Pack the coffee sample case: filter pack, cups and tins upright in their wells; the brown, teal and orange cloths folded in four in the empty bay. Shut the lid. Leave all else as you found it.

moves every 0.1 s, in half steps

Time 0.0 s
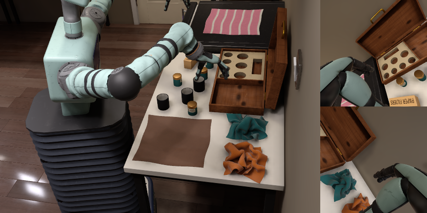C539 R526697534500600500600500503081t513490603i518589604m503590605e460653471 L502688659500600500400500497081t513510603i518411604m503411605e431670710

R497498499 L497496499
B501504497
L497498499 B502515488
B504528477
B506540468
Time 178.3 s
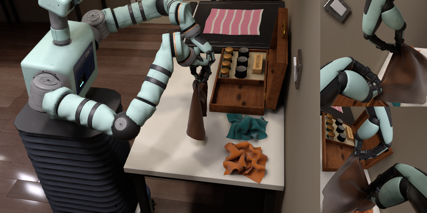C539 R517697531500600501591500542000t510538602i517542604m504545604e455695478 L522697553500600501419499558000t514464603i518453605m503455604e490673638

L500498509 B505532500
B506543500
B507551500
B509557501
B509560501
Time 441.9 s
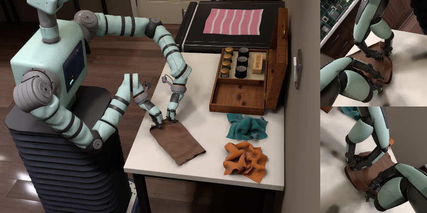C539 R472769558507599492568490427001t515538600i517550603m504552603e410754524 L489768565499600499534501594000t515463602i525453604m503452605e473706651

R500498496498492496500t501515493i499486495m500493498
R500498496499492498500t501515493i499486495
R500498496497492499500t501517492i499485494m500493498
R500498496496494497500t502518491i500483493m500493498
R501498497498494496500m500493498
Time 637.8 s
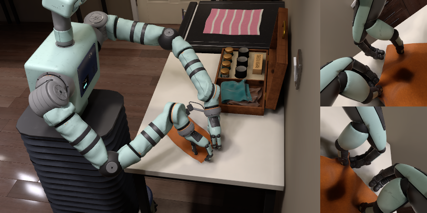C539 R513768510499600500583500445033t512516604i518562605m503562605e432746486 L527768523500600500480500598001t514464602i518451604m504450604e491696604

R495500503
R495500503t501506499i500496499m500498499
R495500503t500503500i500496500m500495500
R495500503t500503500i500496500
R495500503t500503501i500497501m500496501
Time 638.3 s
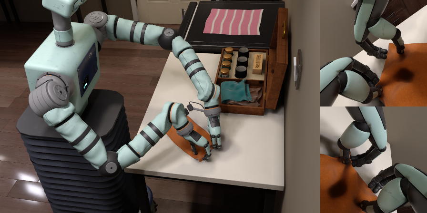C539 R513768510499600500583500445025t512520604i518557605m503558605e432747487 L527768523500600500480500598001t514464602i518451604m504450604e491696604

Ri500496500m500495500
R495502503t500503500i500496500m500495500
R496502505t500504500i500495500m500494500
R495502503t500504500i500495500
R495502503i500495500m500495500
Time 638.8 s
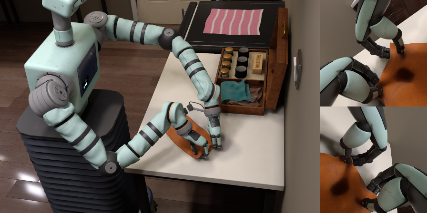C539 R512768511500600500583500445014t512525604i518552606m503551606e431748487 L527768523500600500480500598001t514464602i518451604m504450604e491696604

R495502503t501504500i500495500
R495502503t501504500i500494500m500495500
R495502503t501505500i500494499m500494499
R495502503i500493499m500494499
Rt500505500i500493499m500494500
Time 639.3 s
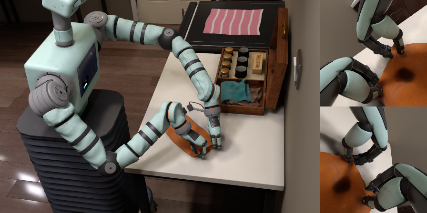C539 R511768512500600500583500445005t512528605i518547606m503545606e431748488 L527768523500600500480500598001t514464602i518451604m504450604e491696604

Rt500501500i500493499m501494500
Ri499495499m501493500
Rt501510497i499493497m501496497
Rt502517495i498489496m500495496
Rt502522492i498487494m500494495
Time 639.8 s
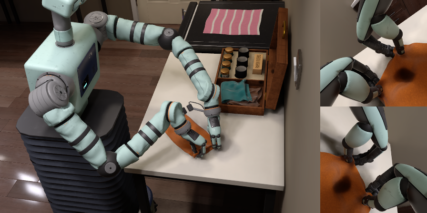C539 R511768512500600500583500445001t513528605i517542605m503541605e431748488 L526768523500600500480500598001t514464602i518451604m504450604e491696604

R498504501t502521493m500494497
hold
hold
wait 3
R497498499 L500494504
R496490500 L498488505
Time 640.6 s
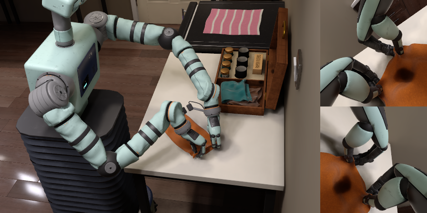C539 R511768512500600500583500445000t512529605i514543605m503541605e431748488 L526768523500600500480500598000t515463602i518451604m504451604e491695605

R496480502 L498480505
R494472505 L495470507
R493466508499498498500 L492466511500498500500e506468508
R495466507499494498500 L493464513500496500500
R495468507500494500500 L492464511500494500500
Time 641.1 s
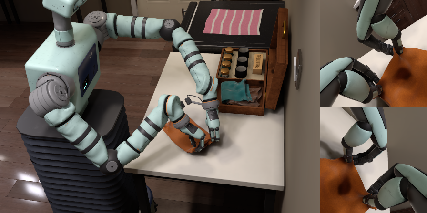C539 R510761513500600499584499447000t513529605i514542605m503540605e432748490 L526761525500600500479500598000t514463602i518451604m504452604e493687608

R494468505500494500500e510492502 L494466510500492500500
R494468505500494500500e511492499 L495466512500494500500i499508497
R495468507500494500500e515488494 L492466511501494502500
R495468507500494500500e517486489 L492468511501494502500
R494470505500494500500e515488494 L492470511500494500500
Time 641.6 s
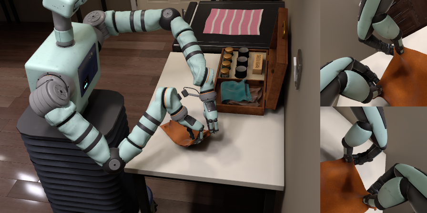C539 R509752515500600500588500452000t513530605i514543605m503540605e435746490 L524752528500600500472500596000t514463602i518451604m504452603e493677611

R496478505500496500500 L494476510
R496484505500496500500 L496482506502498499500
R496490502 L497490504
hold
hold
hold
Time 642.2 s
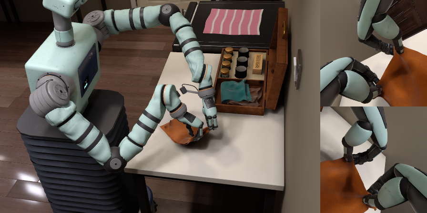C539 R509750515500600500589500454000t513530605i514543605m503540605e436746491 L523750529500600500470500596000t514463602i518451604m504452603e493673611

R499488503500498500500 L498488505500496500500
R498478505500494500500 L496478509500494500500
R499468507500492500500e517484494 L495466512500492500500
R500458509500488500500e524474485 L494456514500488500500
R500452509500486500500e526476493 L493452517500486500500
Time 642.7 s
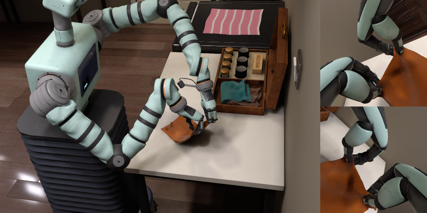C539 R509742517500600500592500461000t513530605i514543605m503540605e439743490 L523742531500600500463500593000t514463602i518451604m504452603e491664613

R498450510500486500500e525480505 L493450517500484500500
R501450511500484500500e527476500 L493450517500484500500
R501448511500484500500e529468490 L496448518500486500500
R503448510498486501500e529468494 L496450518503486501500
R505448511500486500500e529470503 L497450517503484501500
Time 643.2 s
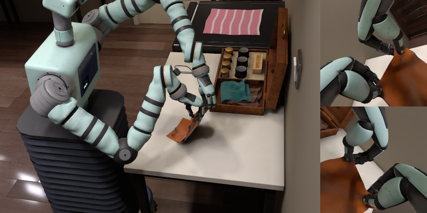C539 R511729520500600500597500475000t513530605i514543605m503540605e446736490 L522729536500600500449500586000t514463602i518451604m504452603e486649614

R509450509500486500500e528464493 L501450515500484500500
R512452510500484500500e531454477 L505450513500486500500
R515450508500484500500e530446471 L506450512500486500500
R517450507500486500500e529444474 L509452513500486500500
R515450508502486499500e526444476 L509452513502486499500
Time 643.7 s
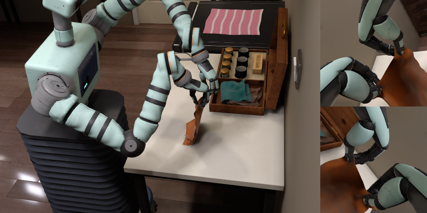C539 R516716522500600499599500489000t513530605i514543605m503540605e455723486 L525716539500600500438500578000t514463602i518451604m504452603e481639617

R515452508502486499500e522448482 L509452513502486499500
R518452509500486500500e521454496 L509452513500486500500
R520452508500486500500e520464508 L511454512500486500500
R524454508501486497500 L517456511499486498500
R528458506502488495500 L522458511498488496500
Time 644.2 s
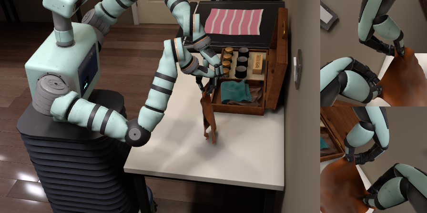C539 R522704524500600500600500502000t513530605i514543605m503540605e460711485 L529703542501600499428501569000t514463602i518451604m504452603e477634619

R531462504501488493500 L523462511497488495500
R533464503501488493500 L526464507495488496500
R533464503501488493500 L526464507495488496500
R531468504499490494500 L524468508497490495500
R523476502499494494500 L516476505498492496500
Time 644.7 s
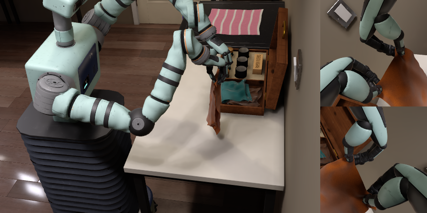C539 R532695526505600500599495513000t513530605i514543605m503540605e464703489 L537695544505600496421506561000t514463602i518451604m504452603e476632620

R514482502500496496500 L511482503498494496500
R504490500501498497500 L504490503499498498500
hold
hold
hold
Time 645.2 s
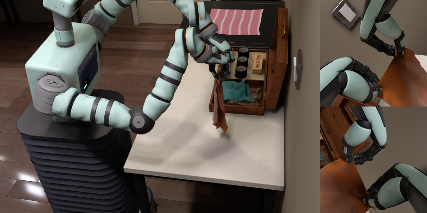C539 R533694526507600501599493514000t513530605i514543605m503540605e465702490 L538693545505600496420507560000t514463602i518451604m504452603e476632619

hold
hold
hold
hold
hold
